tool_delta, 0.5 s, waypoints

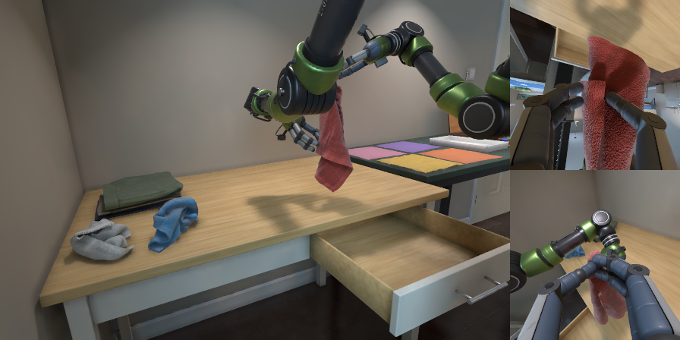R 243 -48 885, -89 44 12, 22 18 96, 0, tips 0 -5 142, 12 5 144, -12 6 144. L 187 162 886, 59 60 -54, 67 0 74, 32, tips 0 25 145, 12 -25 146, -12 -23 146. Base. Camera 1184, -1 26 97, 100 5 0

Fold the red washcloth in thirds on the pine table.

R500500500t500518490i500486493m500484492 L498500505500500500468t500481495i500517496m500516496 B500500500
